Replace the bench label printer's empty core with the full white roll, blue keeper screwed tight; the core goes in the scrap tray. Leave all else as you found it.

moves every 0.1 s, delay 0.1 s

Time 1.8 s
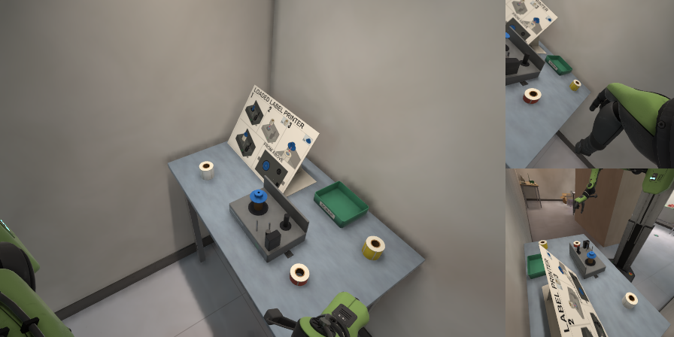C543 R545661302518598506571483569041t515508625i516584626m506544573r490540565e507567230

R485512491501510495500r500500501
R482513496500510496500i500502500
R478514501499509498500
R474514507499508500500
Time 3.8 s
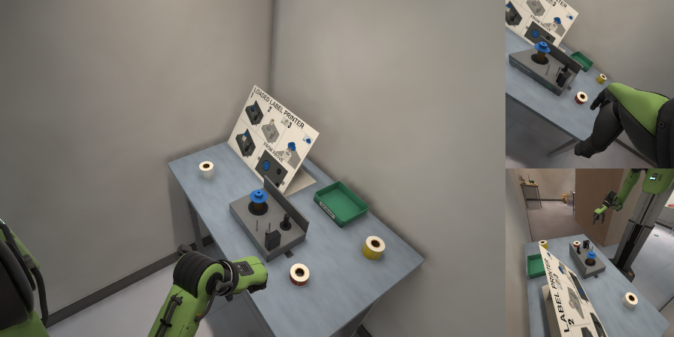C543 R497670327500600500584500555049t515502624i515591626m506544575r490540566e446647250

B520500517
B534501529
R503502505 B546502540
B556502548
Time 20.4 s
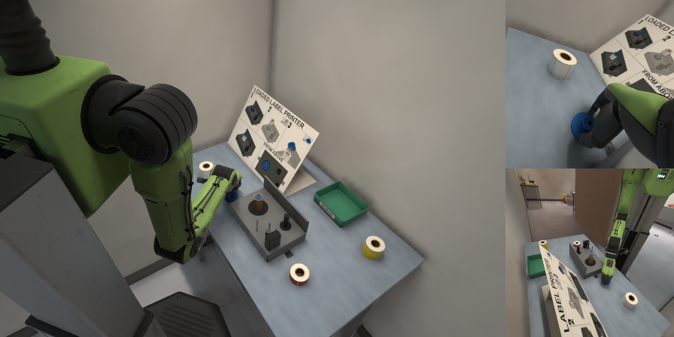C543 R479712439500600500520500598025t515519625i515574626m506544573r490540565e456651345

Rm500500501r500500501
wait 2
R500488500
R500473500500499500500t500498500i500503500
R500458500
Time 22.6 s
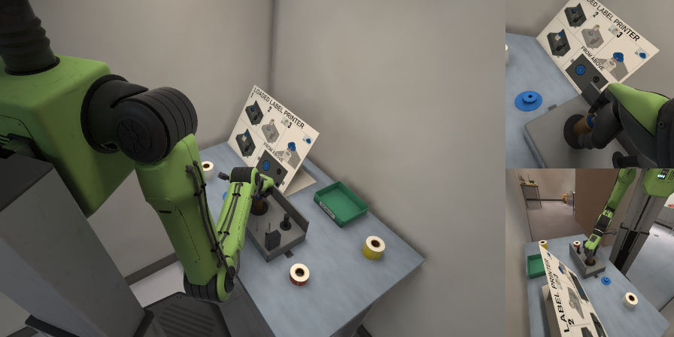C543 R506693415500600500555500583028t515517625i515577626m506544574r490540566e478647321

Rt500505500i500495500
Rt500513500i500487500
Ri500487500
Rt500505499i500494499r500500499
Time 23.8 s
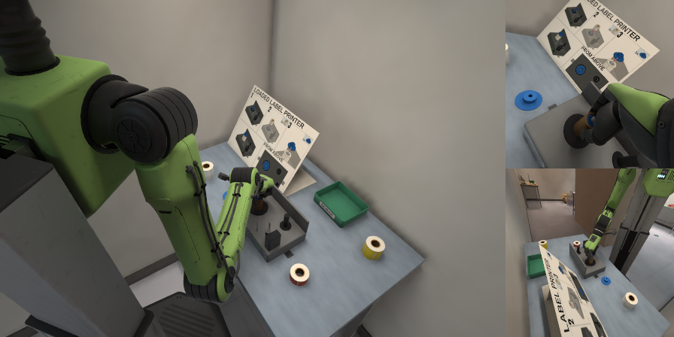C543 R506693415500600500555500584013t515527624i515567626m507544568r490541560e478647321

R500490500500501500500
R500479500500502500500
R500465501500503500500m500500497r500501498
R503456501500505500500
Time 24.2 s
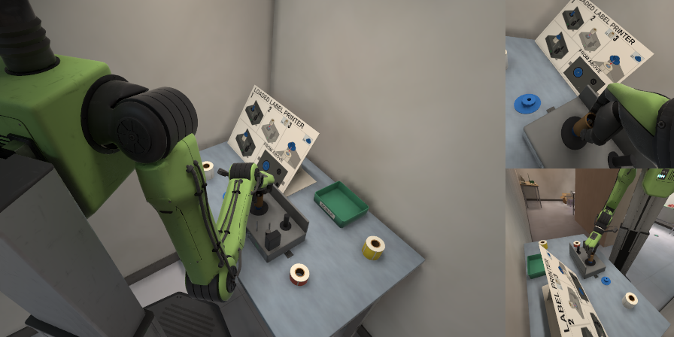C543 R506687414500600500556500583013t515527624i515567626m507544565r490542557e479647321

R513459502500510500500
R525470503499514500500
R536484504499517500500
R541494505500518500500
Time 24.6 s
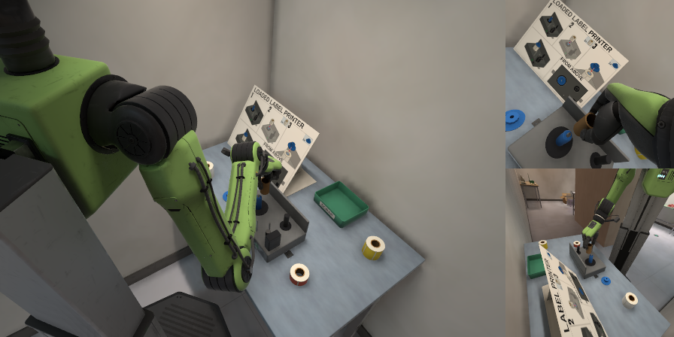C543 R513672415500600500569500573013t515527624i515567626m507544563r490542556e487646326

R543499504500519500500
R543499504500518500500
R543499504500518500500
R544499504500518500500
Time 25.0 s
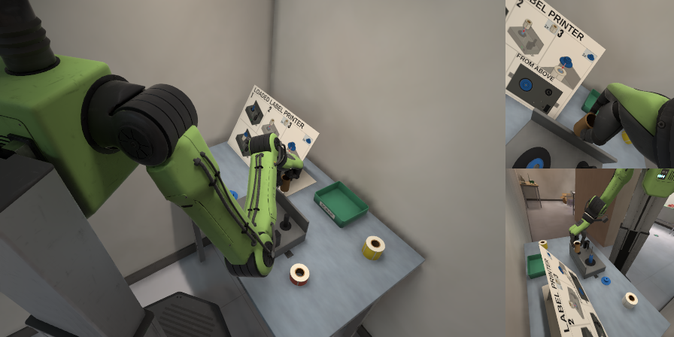C543 R530672418500600500585500552013t515527624i515567626m507544563r490542556e499643332

R545499504500518500500
R546499504500518500500
R549499504500518500500
R551500504500518499500
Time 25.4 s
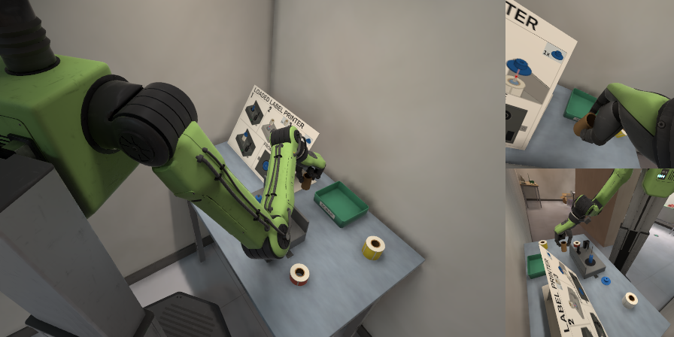C543 R549672420500600500596500528013t515527624i515567626m507544563r490542556e508639340

R554501504500516499500
R554505505500512499500
R548516504
R541528503500500499500
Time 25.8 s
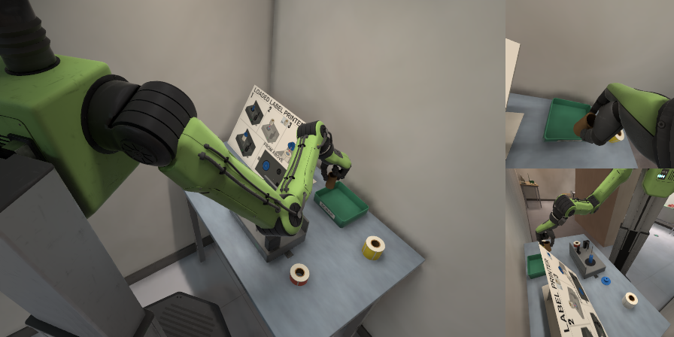C543 R570674423500600500600500508013t515527624i515567626m507544563r490542556e515633351

R527537501500495500500
R515539500500492499500
R506530499500492499500
R502518499501495499500
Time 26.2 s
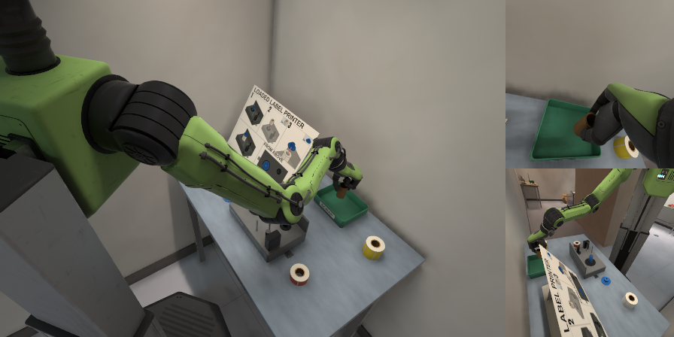C543 R581689423499600500599501514013t515527624i515567626m507544563r490542556e516631357

R500508499
R499503499500499500500
hold
hold
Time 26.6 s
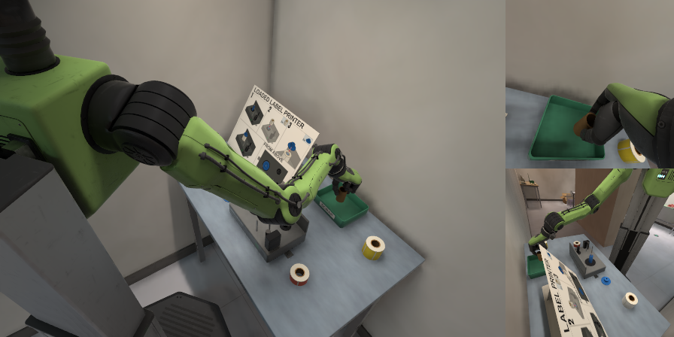C543 R581692423500600500598500517013t515527624i515567626m507544563r490542556e515631357

R499512500500497500500
R499523500500494500500t500509498m500501500r500501500
R500528500500493500500
R501524500501493499500
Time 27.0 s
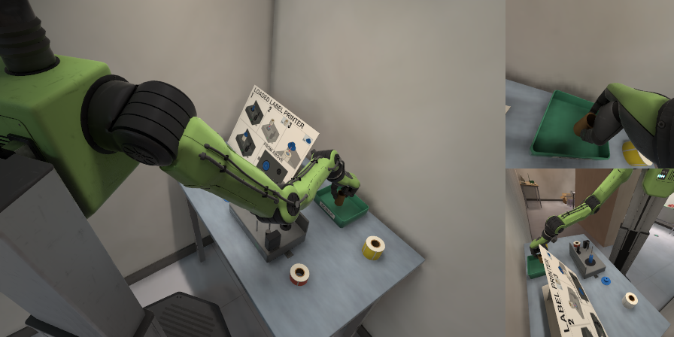C543 R581698423500600500597500523014t515527624i515567626m507544563r490543556e514632358

R500519500501495500500
R499512500500497500500t500506499i501493499
R500505500t500502500i500498500
Rt500499500i500501500
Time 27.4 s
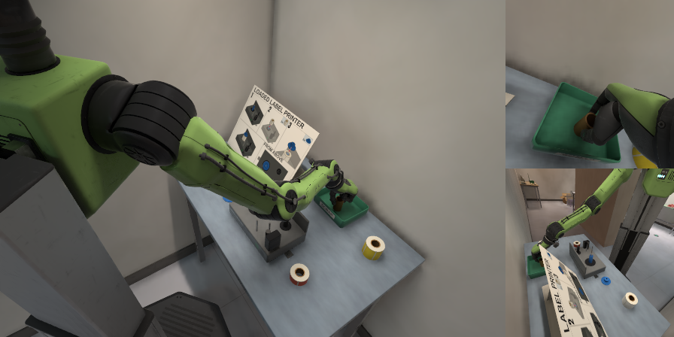C543 R581705423500600500596500529014t514527624i515567626m507545563r490543556e513632361

Rt500498500i500502500
R500500500t500497500i500503500
Rt500496500i500504500
Rt501495500i500506500m500499505r500498504
Rm500498507r500499505
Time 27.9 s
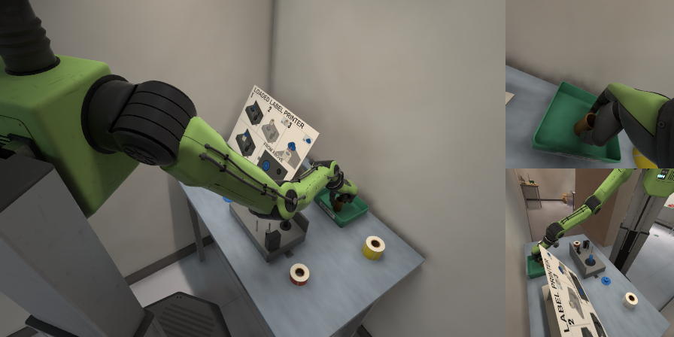C543 R581705423500600500596500529019t514523624i515571626m507545563r490543556e513632361

Ri501502500m499499509r500499505
Rr500499505
Rt500499500m500501504r500499505
Rr500499504
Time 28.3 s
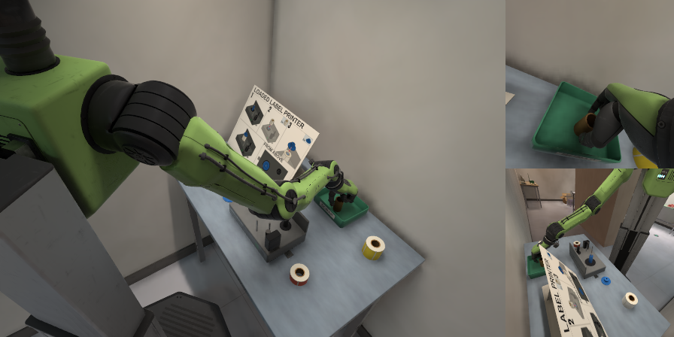C543 R581705423500600500596500529024t515520624i515575626m506543572r490541562e513632361

hold
Rm500500501
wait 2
R500486500500503500500
R500471500500507500500t500497500i499503500
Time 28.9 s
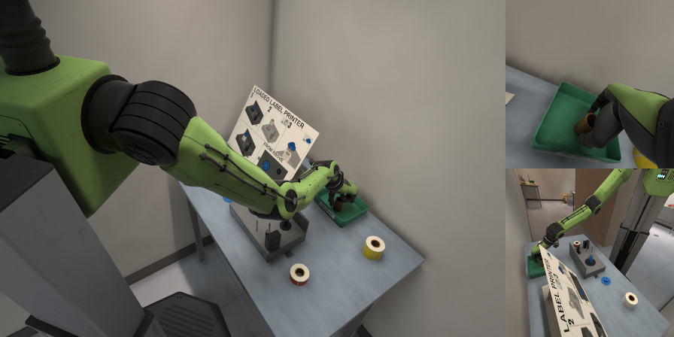C543 R581705423500600500596500529025t515519624i515575626m506544574r490540566e513632361

R499457500500510500500t500488500i499512500
R494450500500511500500t500482500i499518500
R484450502500509500500i500514499
R473458503
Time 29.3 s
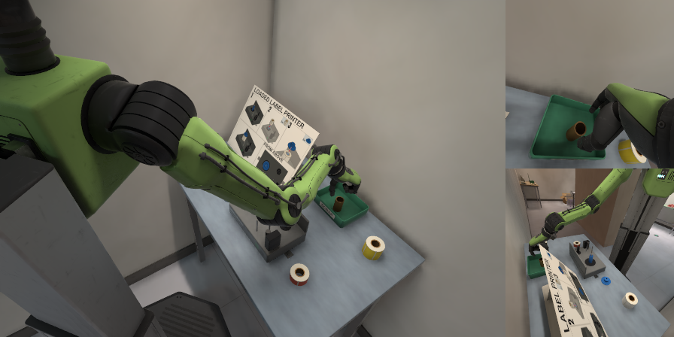C543 R580689423500600500599500516041t515509625i514586626m506544574r490540566e515632356

R467476503499498501500
R467492502499493500500
R478501502500494501500
hold
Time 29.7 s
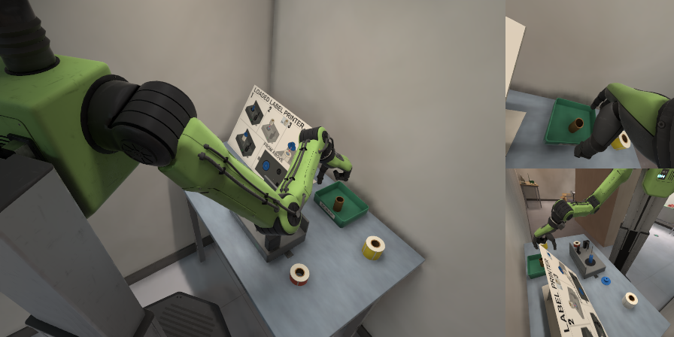C543 R568678424500600500599500517053t515500624i515593625m506544574r490540566e514634351

hold
hold
hold
hold
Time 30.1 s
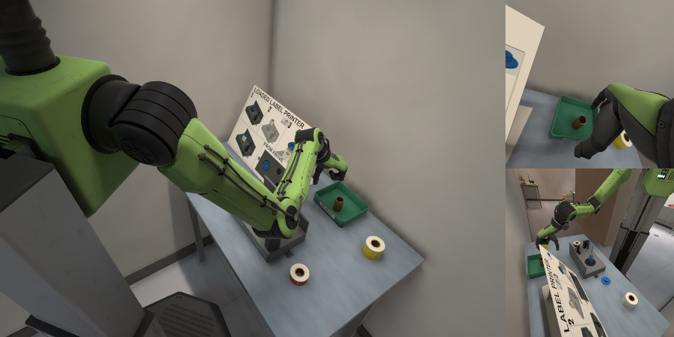C543 R566678424500600500598500519053t515500624i515593625m506544574r490540566e513635350

B496500505
B485500519
R499499499500499500500 B470499540
R498498497 B459497560
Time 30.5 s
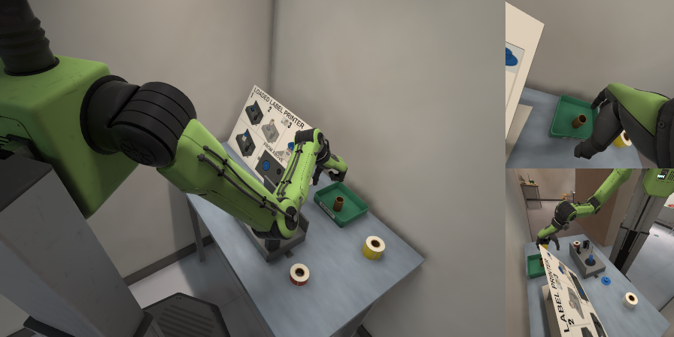C543 R565679423500600500598500519053t515500624i515593625m506544574r490540566e512635348

R497497498 B457497566
B465497555
B480498537
R503503503
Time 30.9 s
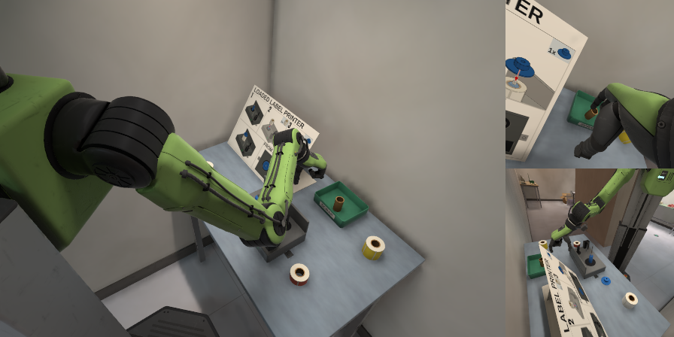C543 R547677426500600500594500533053t515500624i515593625m506544574r490540566e505635346

hold
R501501501
hold
hold
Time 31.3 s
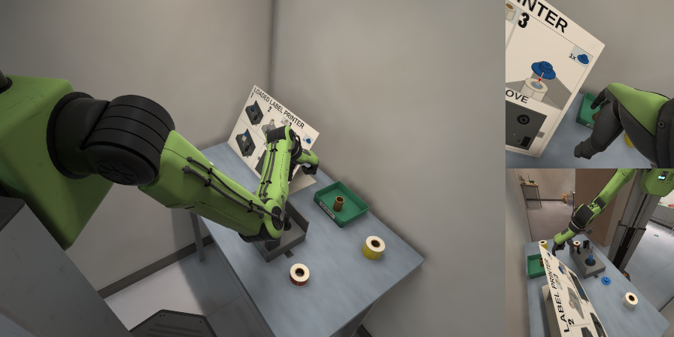C543 R544678431500600500593500537053t515500624i515593625m506544574r490540566e504635348

hold
hold
hold
hold
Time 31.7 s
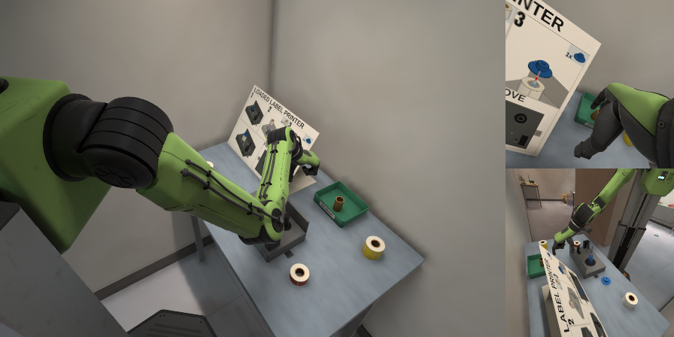C543 R544678429500600500593500536053t515500624i515593625m506544574r490540566e504635347

hold
R487499503500495500500 B500500500
R475499508500489500500
R464499510500484500500
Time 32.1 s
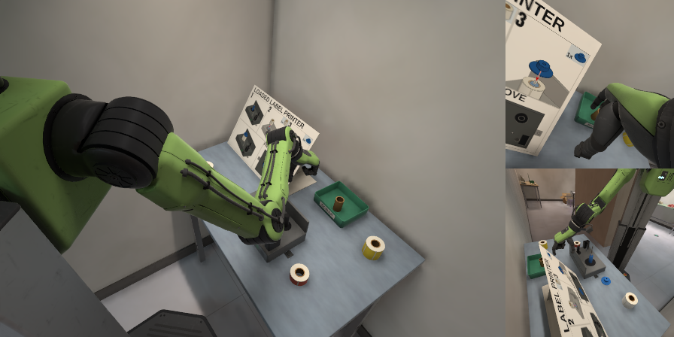C543 R543678429500600500592500538053t515500624i515593625m506544574r490540566e504635347

R459499512500482500500
R456500513500481500500
R456501515500480500500
R455501517500480500500
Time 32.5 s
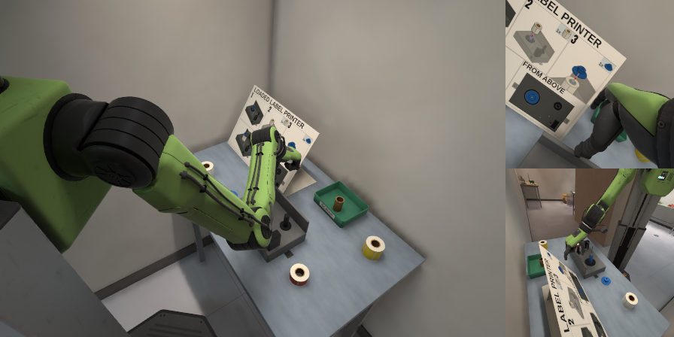C543 R527678434500600500580500560053t515500624i515593625m506544574r490540566e497640346

R454500519500481500500
R454500521500481501500
R453500523500481500500
R453500526500481500500
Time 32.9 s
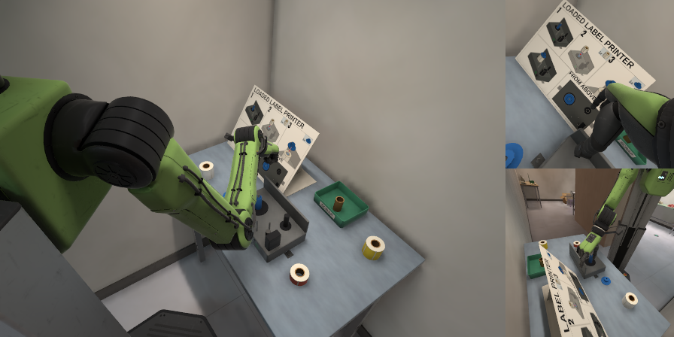C543 R508678441500600500560500580053t515500624i515593625m506544574r490540566e486644349

R452500528500481500500
R451501531500481500500
R450500532500481500500
R449500531500481500500
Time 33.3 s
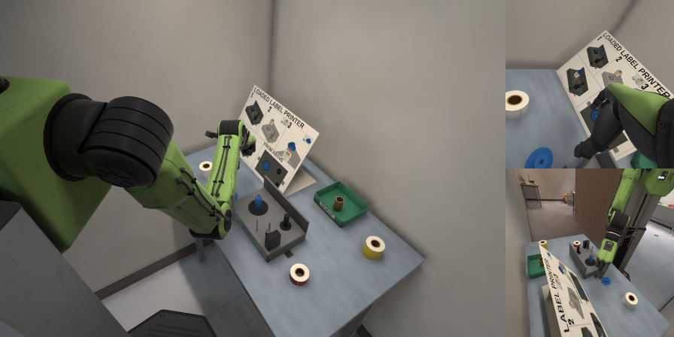C543 R489678452500600500535500594053t515500624i515593625m506544574r490540566e473645358

R448500530501481500500
R447501525501482500500
R447505520500483501500
R456522513500487501500
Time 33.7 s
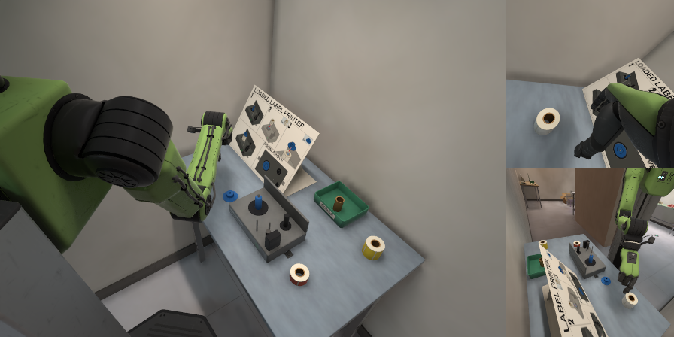C543 R468678464501600500509500600053t515500624i515593625m506544574r490540566e460642368

R469538507500492500500
R483542502500496500500
R493535501
R498522500
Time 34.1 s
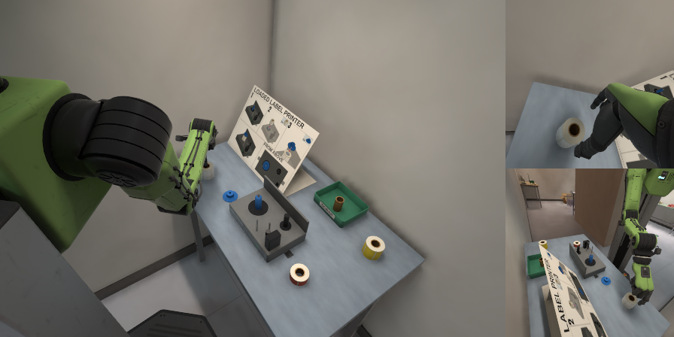C543 R454691468500600499495501600053t515500624i515593625m506544574r490540566e453641372

R499511499
R500504499
hold
R500500500
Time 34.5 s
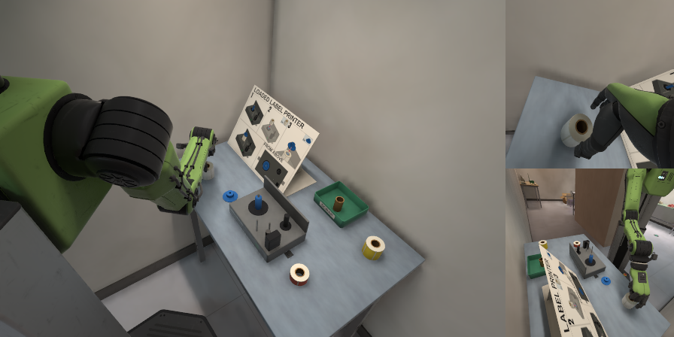C543 R454697468500600500495500600053t515500624i515593625m506544574r490540566e453640372

hold
R500502500
R499511499
R499521499500501500500
R499523499
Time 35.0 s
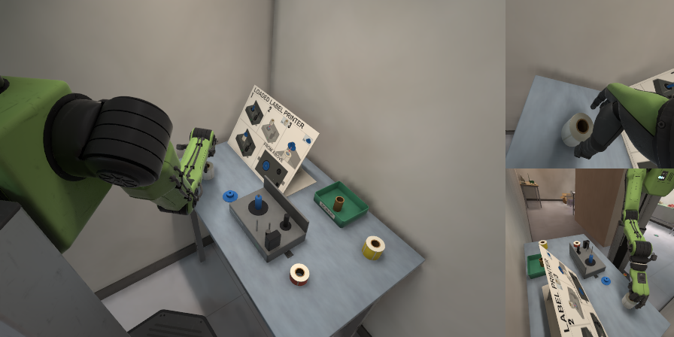C543 R454699468500600500495500600053t515500624i515593625m506544574r490540566e453640372

R500520500
R500511500
hold
hold
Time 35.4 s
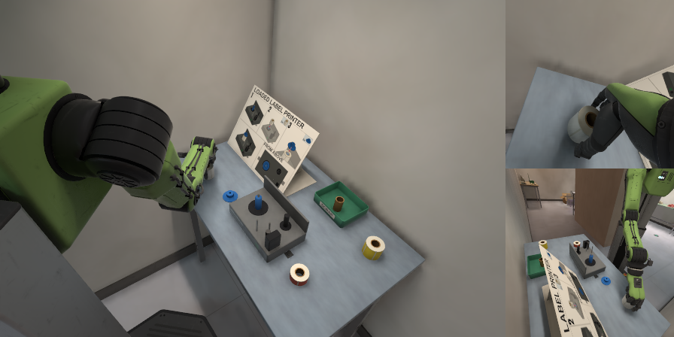C543 R453707468500600499496501600053t515500624i515593625m506544574r490540566e453640373

Rt500504500i500494500
Rt500512500i500487500
Ri500487500
Rt500511500i500488500
Rt500499500i500498500
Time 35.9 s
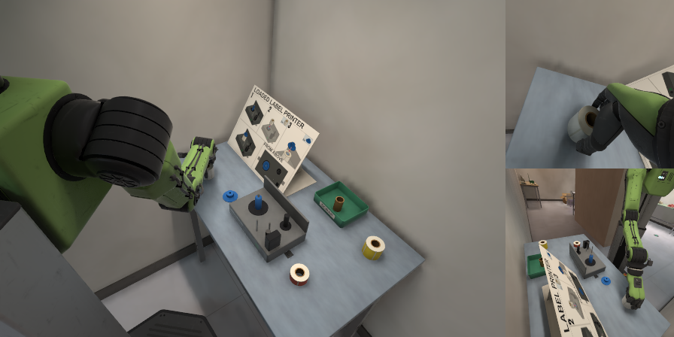C543 R453707468500600500496500600038t515510624i515582625m506544574r490540566e453640373

Rt501504500i501495500m500500499r500500499
Rt501509499i501490499m500500497r500500497
Rt501513499i502488499
Ri501489499m500500497r500500497
Rt500514499i501486499m500500497r500500497
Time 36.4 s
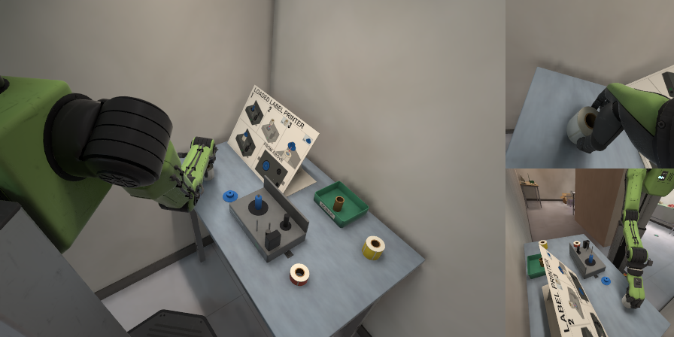C543 R453707468500600500496500600035t515511624i515579625m506544572r490541563e453640373

Ri501486498m500500497
Rm500500497r500500497
hold
R500498500m500500497r500501497
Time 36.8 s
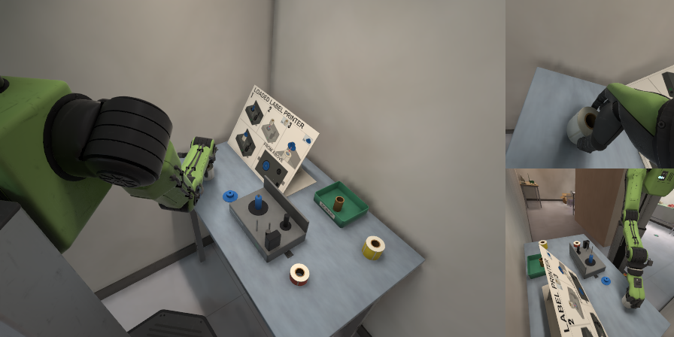C543 R453707468500600500496500600034t515511624i515578625m506544568r490541560e453640373

R500489500
R500476500t502514498m500500497r500501498
R500461500500499500500
R500450499500498500500
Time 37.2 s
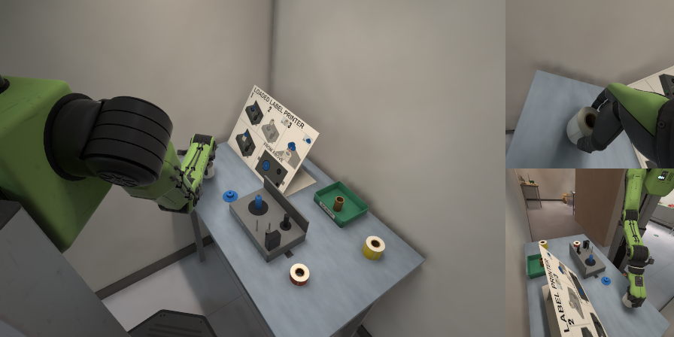C543 R454702468500600500496500600035t515511624i515578625m506544565r490542557e453640372

R503445497500499500500t501514499m500501498r500501499
R507447492500501500500
R518456482500505500500
R528468472499509500500
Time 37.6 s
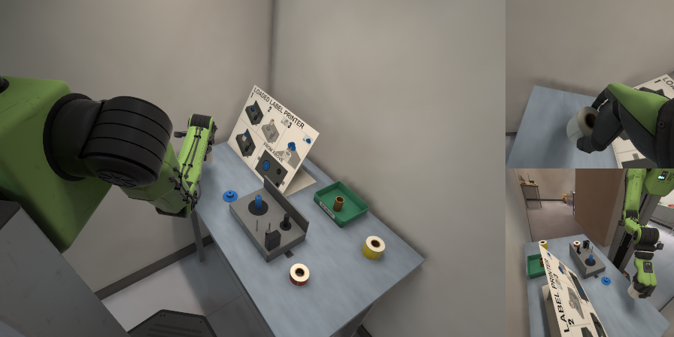C543 R455681466500600500495500600035t515511624i515578625m506545563r490543556e452641370

R535483464499513500500
R538494460500515500500
R540500459500516500500
R541500460499517500500
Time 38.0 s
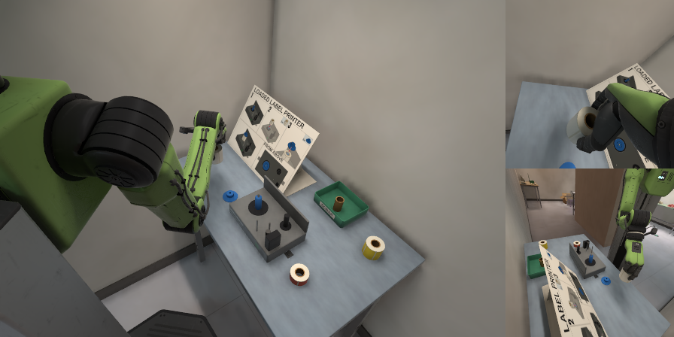C543 R468672453500600501512499599035t515511624i515578625m506545562r490543556e459646359

R541500460499518500500
R541500460499519500500
R539500460500519500500
R538500462500519500500
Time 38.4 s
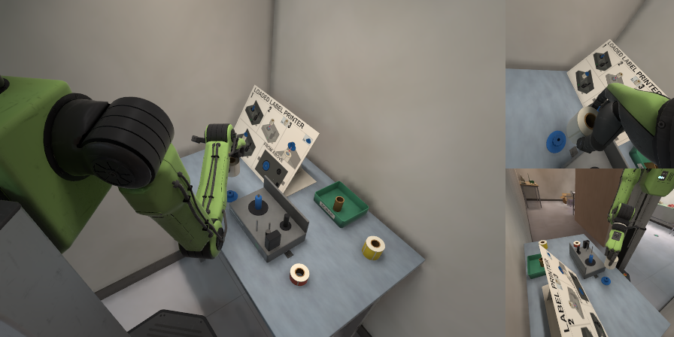C543 R485672436500600500537500593035t515511624i515578625m506545562r490543556e472649344

R536500464499519500500
R534501467499518500500
R530505471500516500500
R524508476500512500500
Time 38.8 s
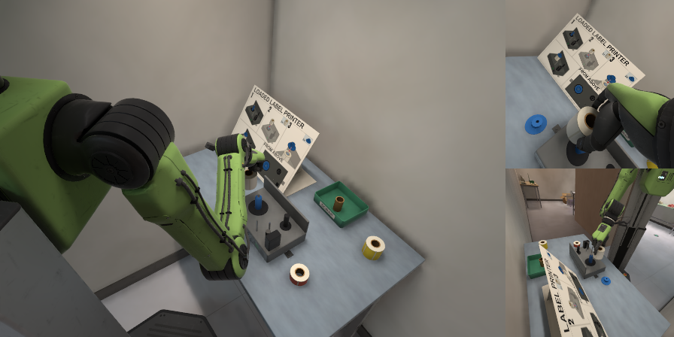C543 R500672421500600500560500580035t515511624i515578625m506545562r490543556e487646330

R515508485499507500500
R506506494
hold
R500501500
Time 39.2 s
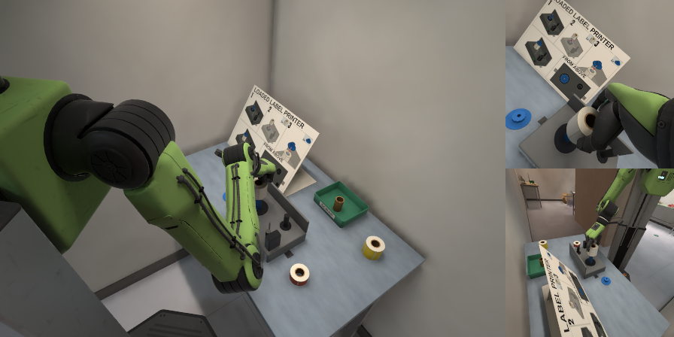C543 R506675415500600500569500572035t515511624i515578625m506545562r490543556e493643324

R500500500
hold
R500500500
R500503500500499500500
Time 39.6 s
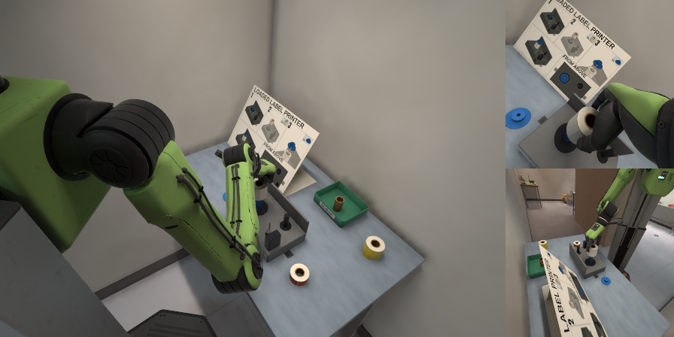C543 R506676415500600500569500572035t515511624i515578625m506545562r490543556e493643324

R501507499
R501510499500498500500
R500511499
R499512499500498500500
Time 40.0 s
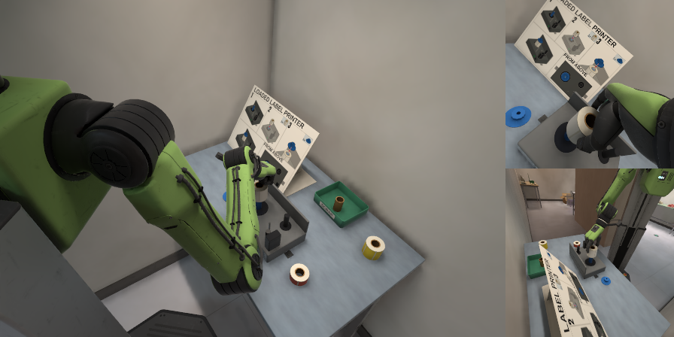C543 R507678414500600500568500573035t515511624i515578625m506545562r490543556e492643323

R499514500500497500500
R500518500500496500500
R500521500500496500500
R500521500500496500500
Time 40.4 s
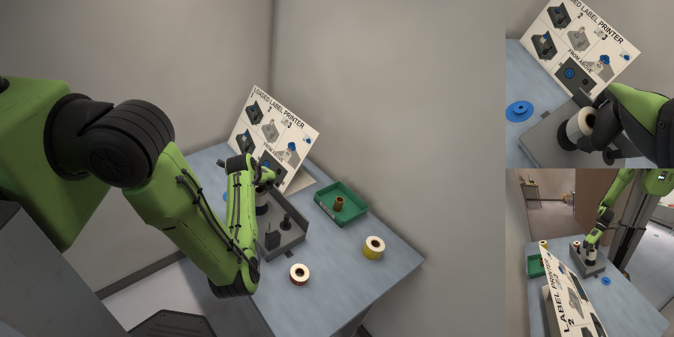C543 R507685414500600500565500576035t515511624i515578625m506545562r490543556e491644321

R500518500501497500500
R500514499501498500500
R500509499500498500500t500511499i501490499
R500504500t500504500i500497500
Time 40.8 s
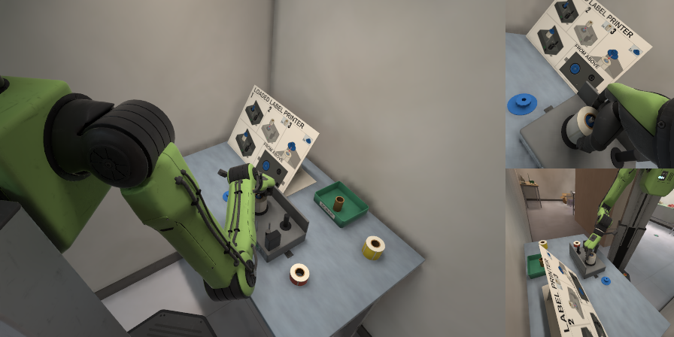C543 R507692414500600500562500579035t516511624i515578625m506545562r490543556e489644320

R500501500t500499500i500501500
Rt500498500i500502500
Rt500497500i500503500
Rt500496500i500504500
Rt500494500i500508500m500499505r500498504
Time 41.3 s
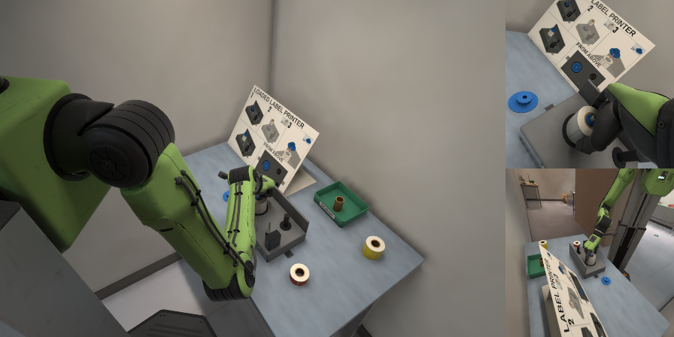C543 R507694414500600500561500579039t516508624i515582625m506545562r490543556e489644320

Rt500497500m500499506r500499505
Ri500504500m500501507r500499505
Rm500500506r500499506
Rt499500500m500500505r500499505
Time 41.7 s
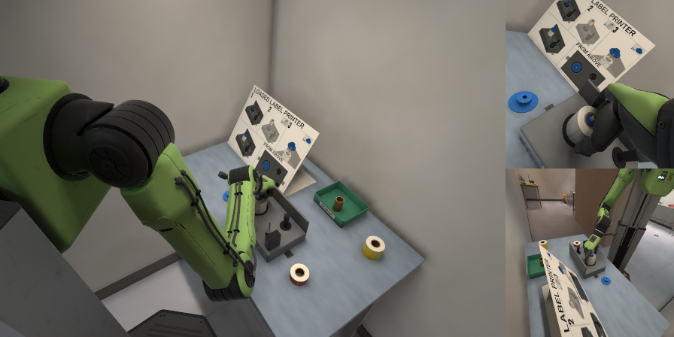C543 R507693414500600500561500579047t516505624i515589625m506545569r490541561e489644320

Rm500499504
Rr500500502
hold
hold
R500488500500502500500
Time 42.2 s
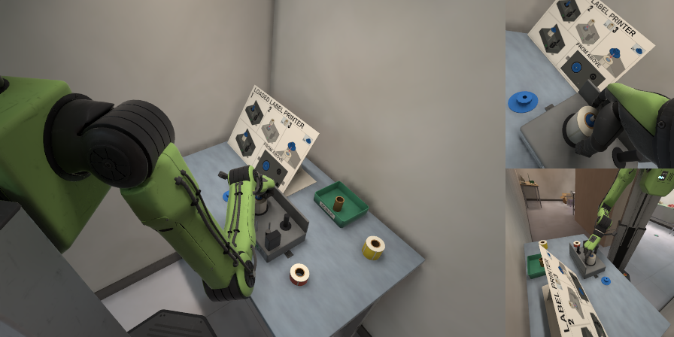C543 R507693414500600500561500579046t515504624i515589625m506544574r490540566e489644320

R498475501500504500500
R491466508500501500500
R482467516500497500500t500504500i500496500
R472479525500490500500t500512500i500488500
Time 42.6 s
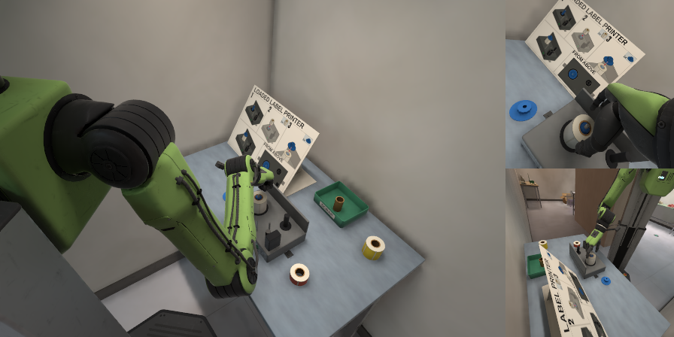C543 R505683416500600500562500578046t515504624i515589625m506544574r490540566e490644322

R465492530500485500500t500501500i500499500
R462499533500482500500t500505500i500495500m500500499r500500499
R461503534500482500500t500501500i500497500m499500500r499500500
R464516531500483500500t500503500r499500500
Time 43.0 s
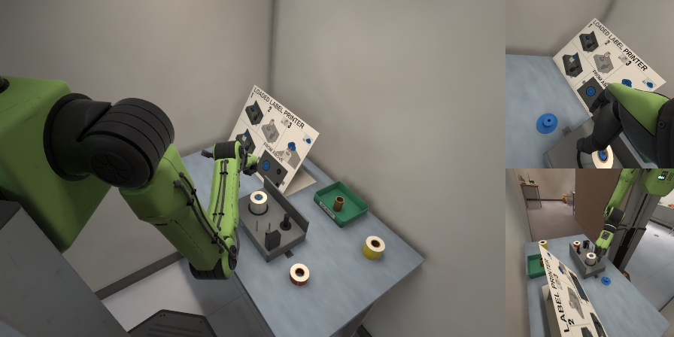C543 R491679429500600500544500590037t515511625i515582626m506544574r490540566e479648333

R470530526500486500500t500503500i500497500m500500501r500500501
R480543517500490500500t500504500r501500500
R490548508501494500500t500504500i500495500m501500500
R496544502t500502500i500499500
